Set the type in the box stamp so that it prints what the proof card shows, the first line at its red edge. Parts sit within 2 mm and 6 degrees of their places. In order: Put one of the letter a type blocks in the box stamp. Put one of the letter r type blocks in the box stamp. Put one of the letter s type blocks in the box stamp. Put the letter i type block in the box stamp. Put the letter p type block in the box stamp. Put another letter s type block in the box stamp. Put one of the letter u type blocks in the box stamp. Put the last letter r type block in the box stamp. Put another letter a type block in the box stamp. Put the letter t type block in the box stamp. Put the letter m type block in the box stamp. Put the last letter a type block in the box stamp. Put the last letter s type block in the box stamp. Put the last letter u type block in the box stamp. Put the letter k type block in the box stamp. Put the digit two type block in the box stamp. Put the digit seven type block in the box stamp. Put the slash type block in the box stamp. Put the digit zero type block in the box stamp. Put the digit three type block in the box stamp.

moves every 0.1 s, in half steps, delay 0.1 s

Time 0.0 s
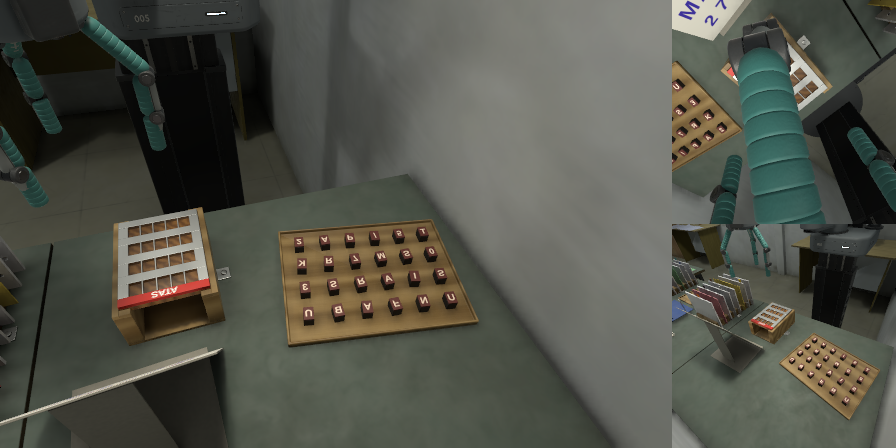C545 R442567338500600500406500465128e427472391

hold
R500506500
R500518500e500518500
R500536500e500536500
R500548500e500546500
R500552500e500546498
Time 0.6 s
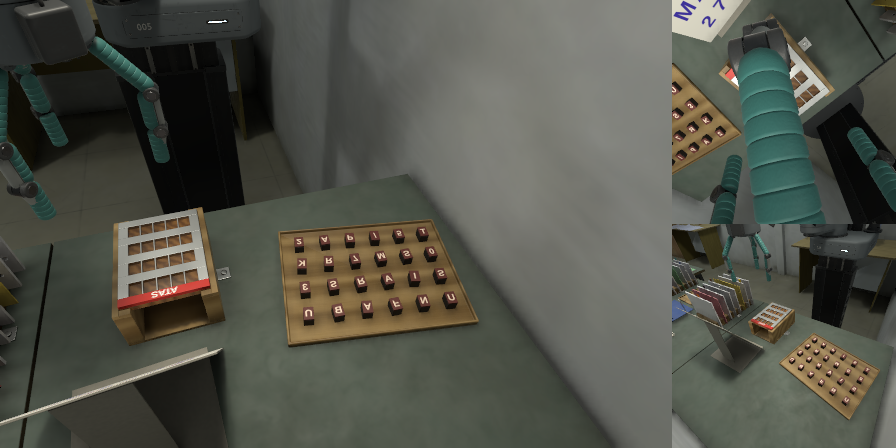C545 R442571338500600500406500465128e427476391

R500548500e500544498
R500540500e500542500
R500528500e500538504
Re500522504
R500502500
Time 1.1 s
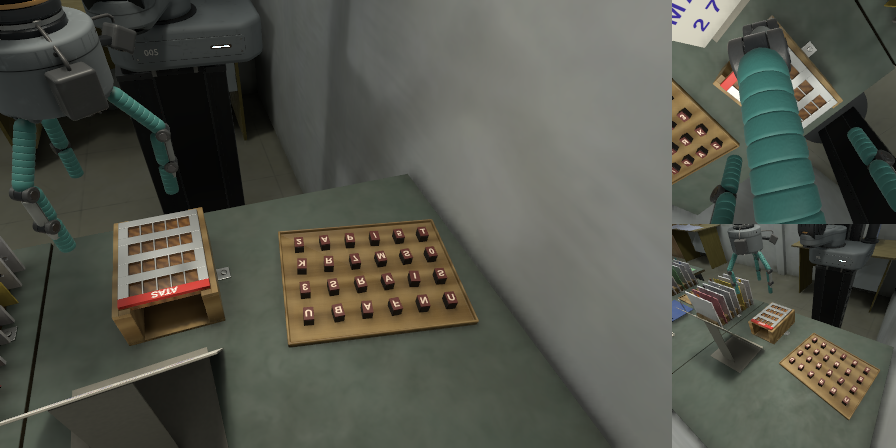C545 R442583338500600500406500465128e427487391

hold
hold
hold
R511500507500500498460
R523500515501502494460
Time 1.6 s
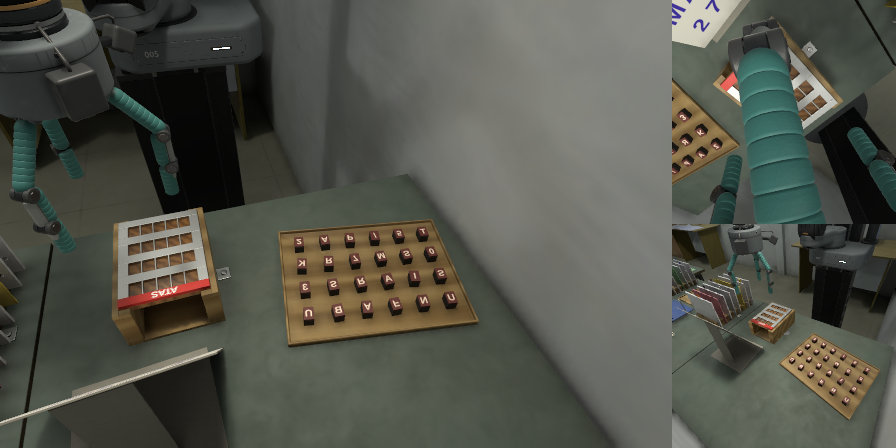C545 R442583338500600500406500465128e427488391

R540502524503502490460
R555504532503504488460
R572508542503504488460
R583510549503502488460
R589514554503502488460
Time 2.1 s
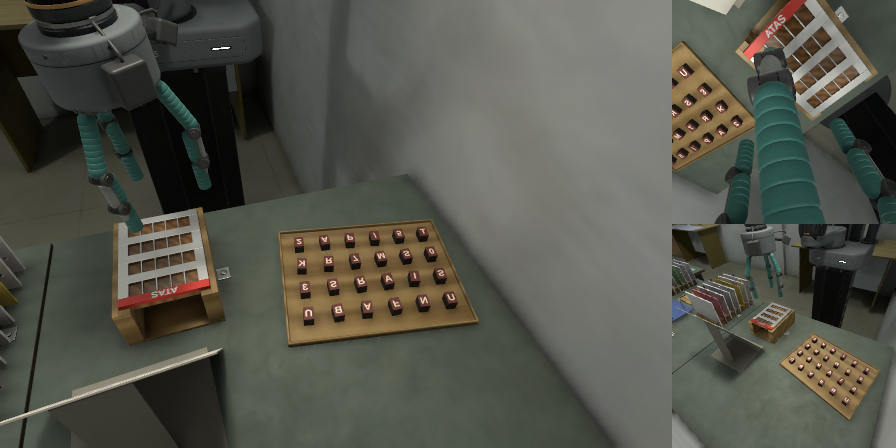C545 R454584346508600502406508468094e430486395

R589518554503504488460
R587522554503504488462
R587526552503504488500
R585534551503502488500
R581540549503502488500
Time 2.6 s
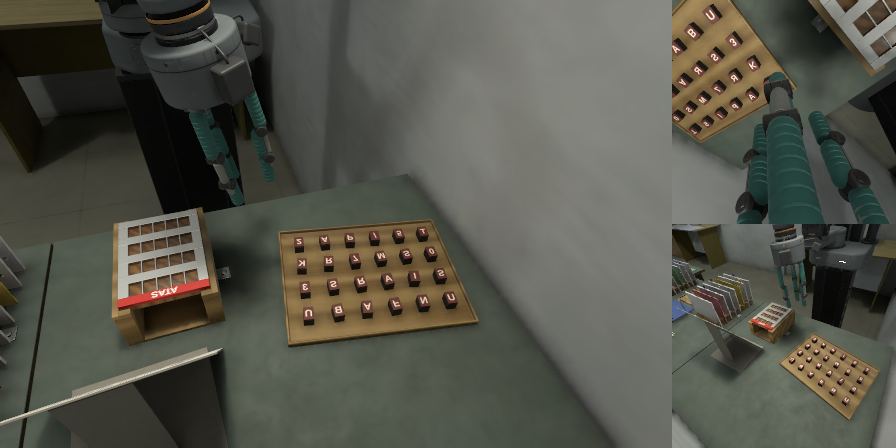C545 R480590362519598505406520471044e440485400

R577548547503504486500
R574556544503504486500
R562568537503502486500
R549574529503502488500
R530570517503504488500
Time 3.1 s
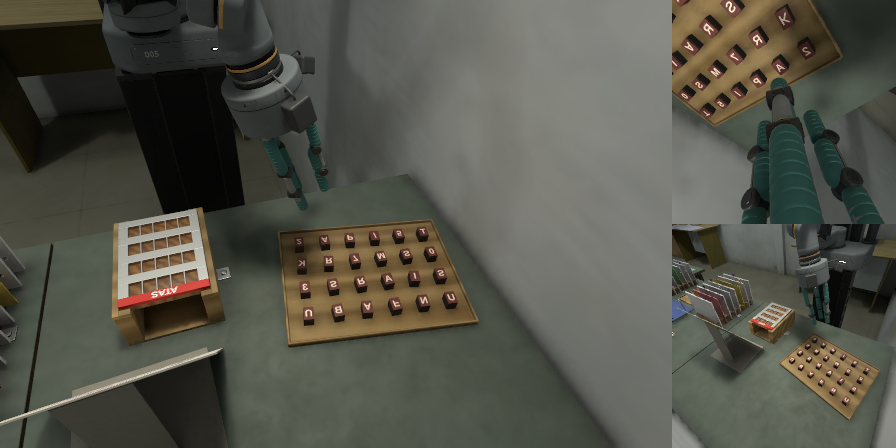C545 R497603373529595508408530474038e451489398

R515560508502504486500
R504542500501502488500
R498526498501502492500
R498512498
R498504500500500498500
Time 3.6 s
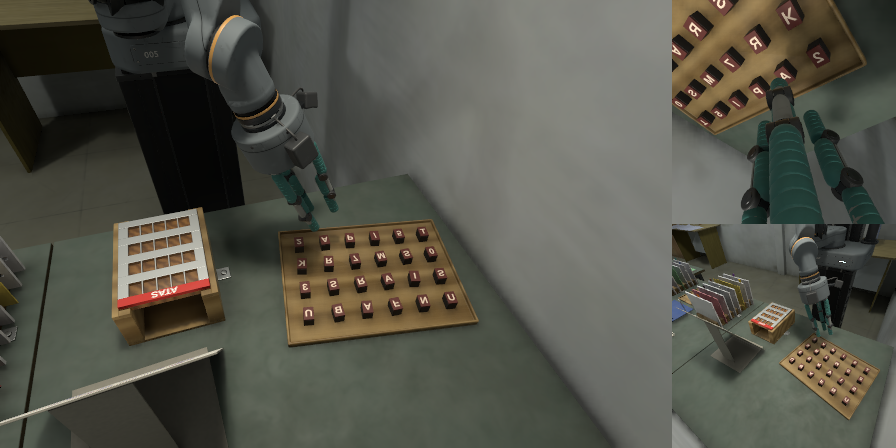C545 R502618376537592509410538478038e455498391

hold
hold
R510510497
R519522496502498498500
R525536497
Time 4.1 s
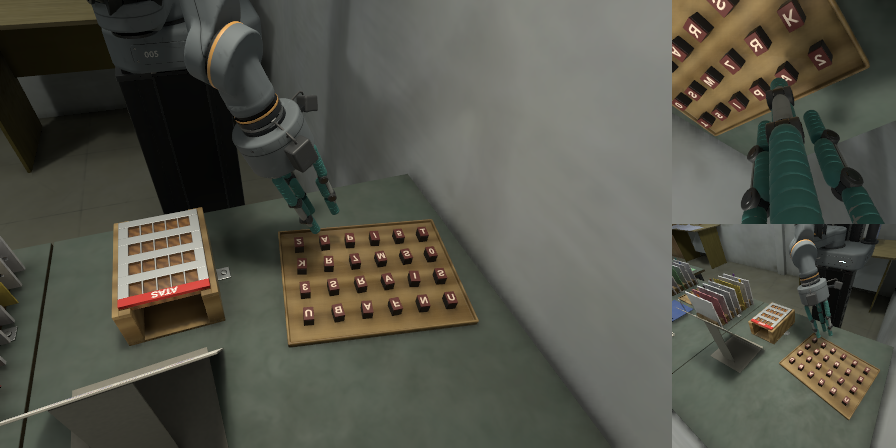C545 R503619376538592509411539478038e455499390

R525542497502498500500
R516540498
R508534497
R500524498
R498514500
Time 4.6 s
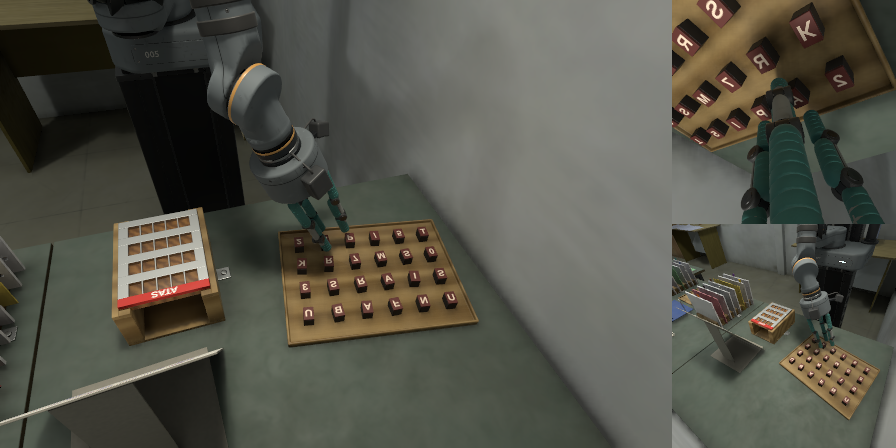C545 R507630375538592512411539477038e461508385

R500506500
hold
hold
R500500500500500498486
hold
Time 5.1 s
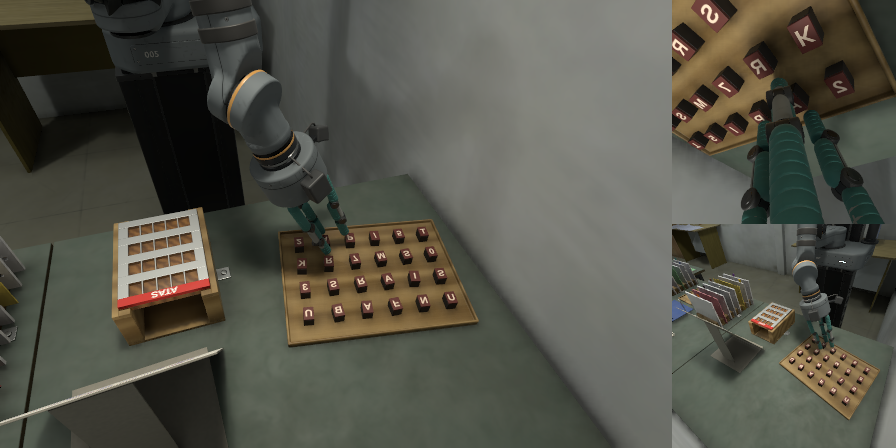C545 R507631375538592511411540477038e461510385

hold
hold
hold
hold
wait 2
R500486500500500500495
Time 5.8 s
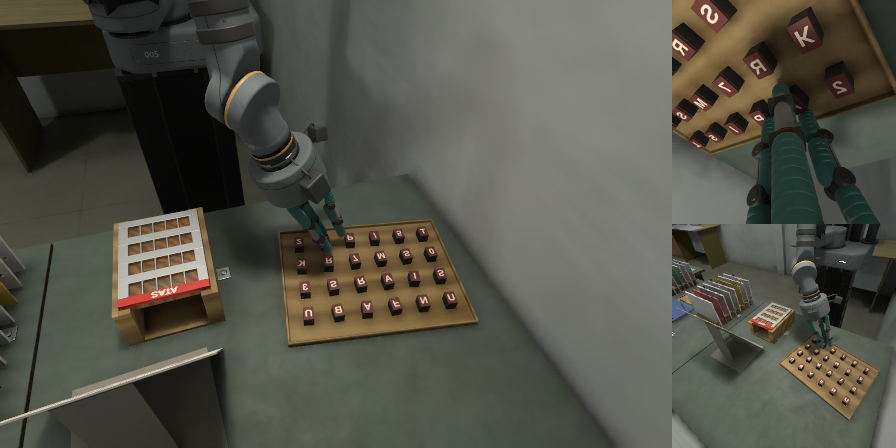C545 R507631375539591511411540477027e461510384

R498470500
R492452495
R483440490
R458434475500498502505
R438434463500496502500
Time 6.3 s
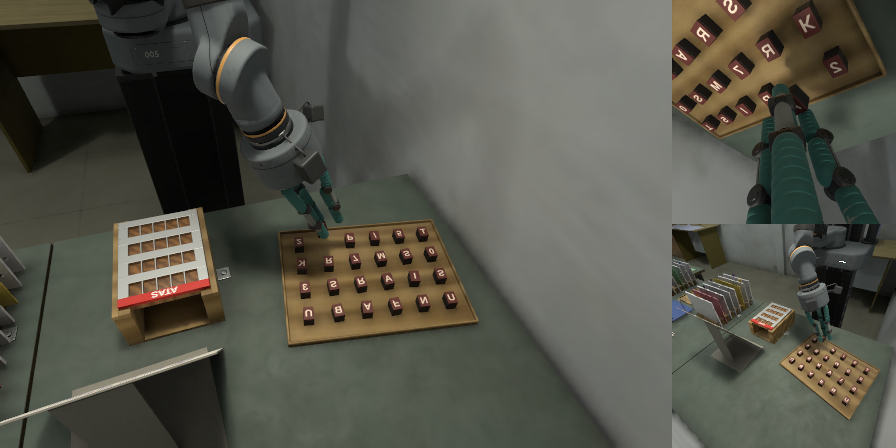C545 R505619373539591511412540477026e457502387

R421442453502496500500
R413454448502496500500
R409464444
R407472444500498502500
R408478442500496502500
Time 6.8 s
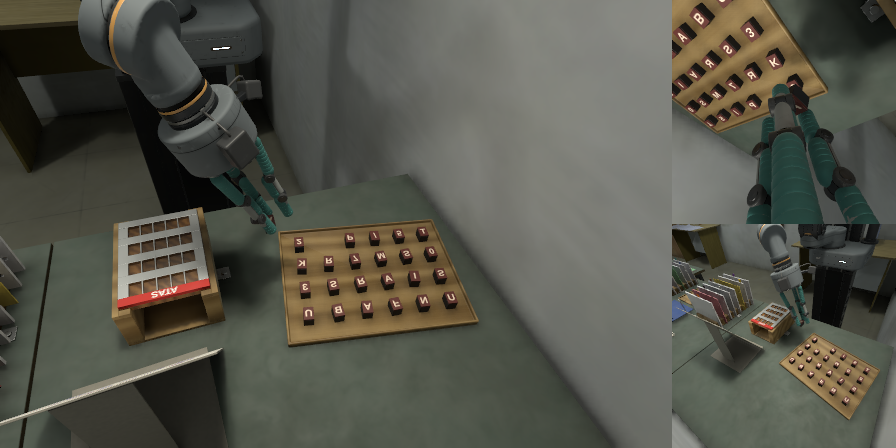C545 R483606360538592512412540474026e439494387

R406482442
R406488442500498500500
R406494442498498500500
R407498444498496500500
R413504446
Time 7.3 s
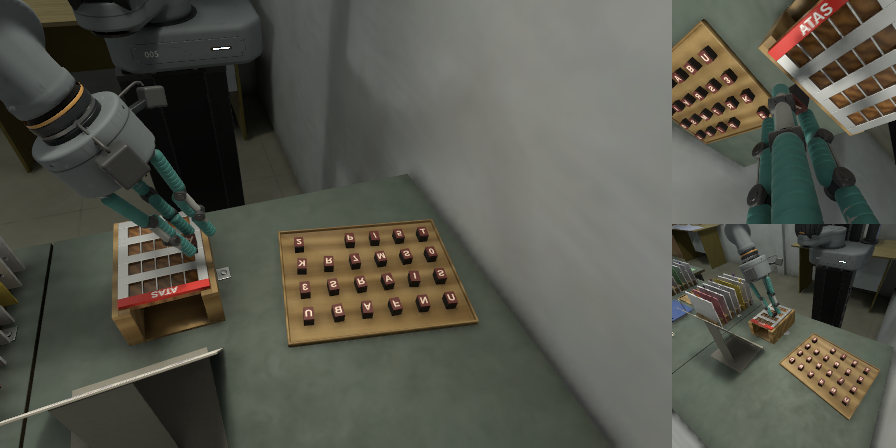C545 R458602344538592513413540471026e423497380

R427510454500498500500
R445514466500496500500
R464516478
R483514488
R492508495498500502500
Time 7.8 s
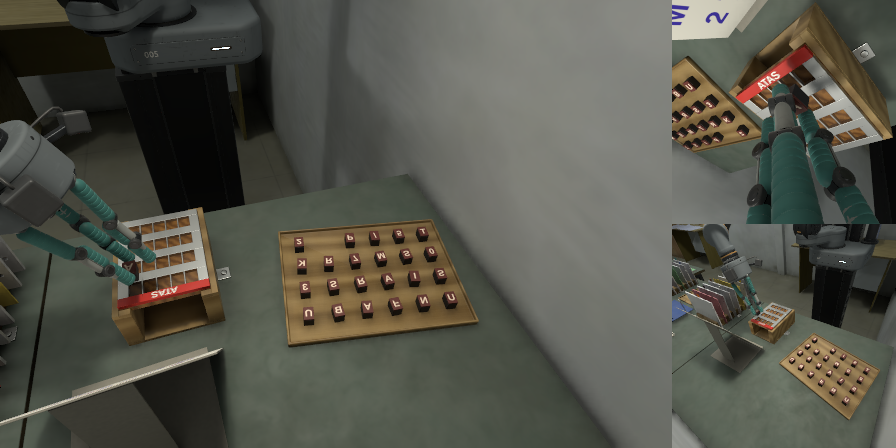C545 R443605334538591514414540469026e412504373

hold
hold
hold
R502502500
R502506500
R500510500
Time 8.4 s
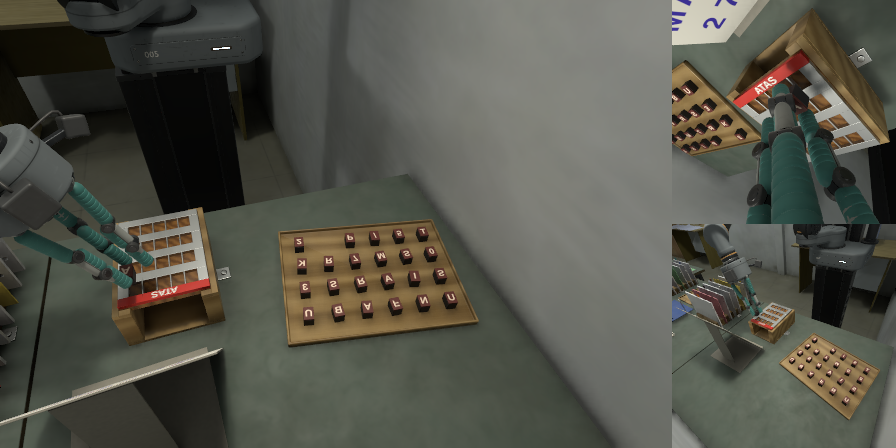C545 R443606334537592514414540468026e412505372

R500512500
R500510500
R500510500
R500512500
R500512500
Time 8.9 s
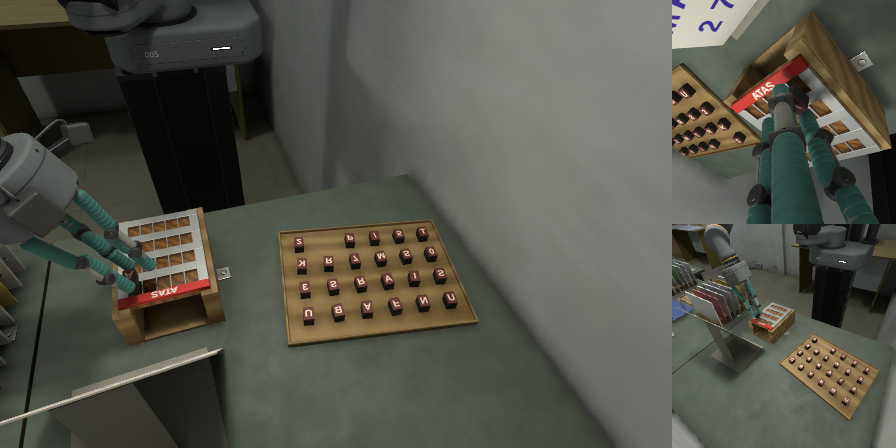C545 R443609334537592514414540468026e412506371

R500512500
R500512500
R500510500
R500508500
hold
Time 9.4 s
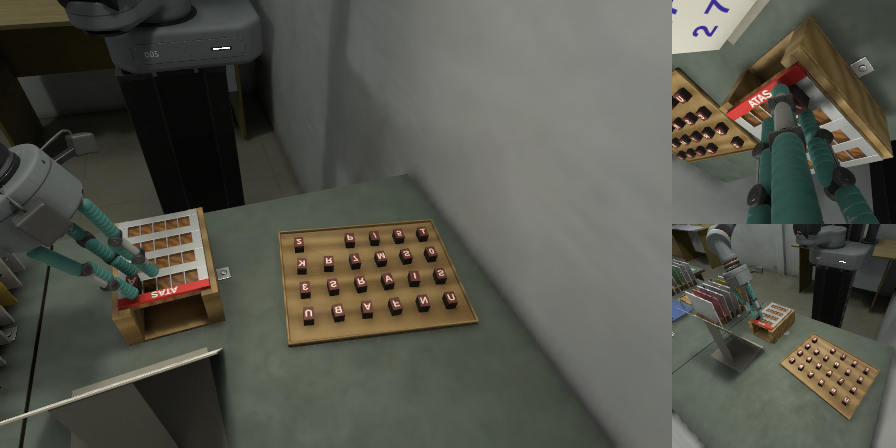C545 R443612334537592514414540468026e412508370

R500502500
hold
hold
R500500500500500500510
R500500500500500500504
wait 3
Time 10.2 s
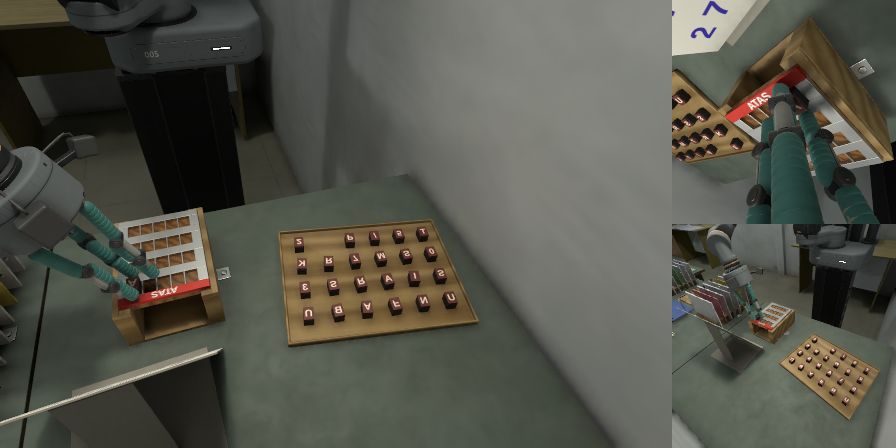C545 R443613334537592514414540468029e412508370

hold
R500488500
R504474502
R519464508500502500500
R540466518500504500500
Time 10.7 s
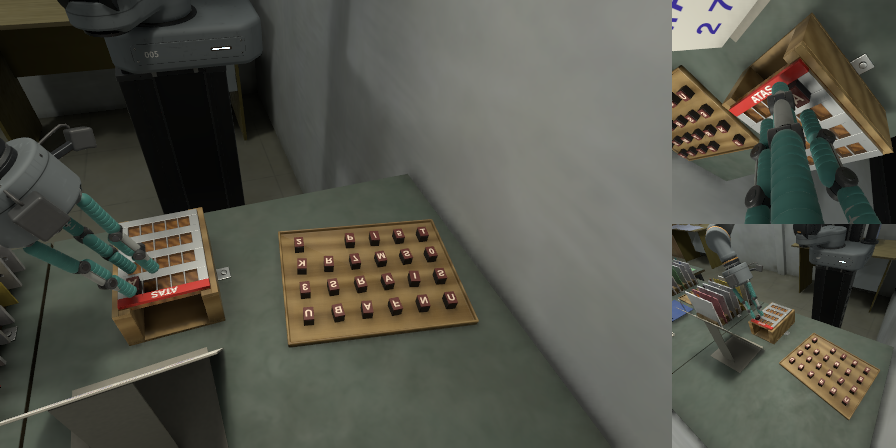C545 R443609334537592513414540469031e412506371

R567474527500506500500
R589486536502508500507
R596496541502508500500
R596502541500508500500
R596506541500508500500
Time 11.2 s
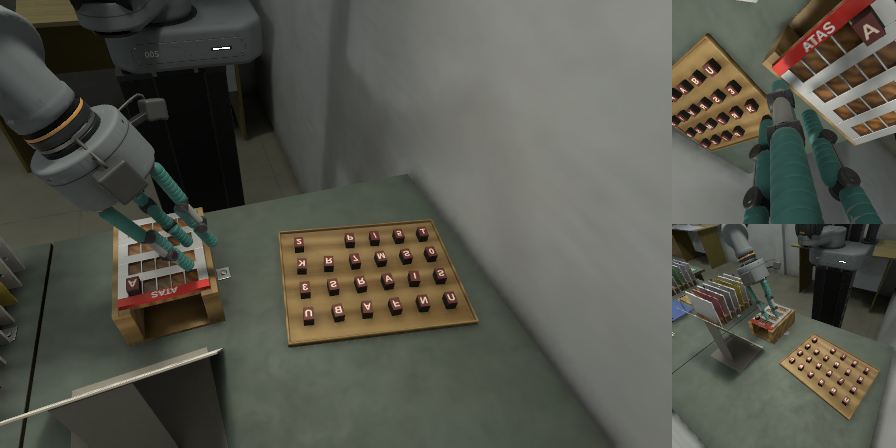C545 R464605343538592511412540474037e423499378

R596512541500508500500
R596518541500508500500
R594522540500508500500
R590526540500508500500
R588532538500508500500
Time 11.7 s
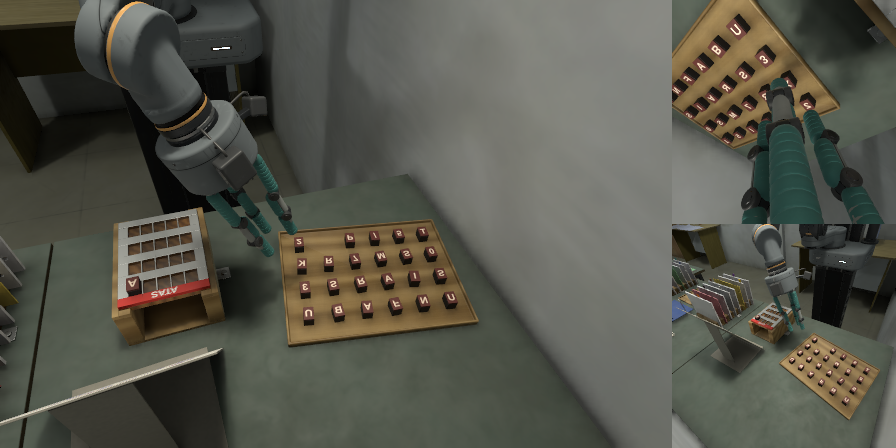C545 R489609354538592508410539481038e441497383

R583542535500508500500
R575550532498508500500
R556552522498510500500
R535548514500508498500
R517536506500506498500
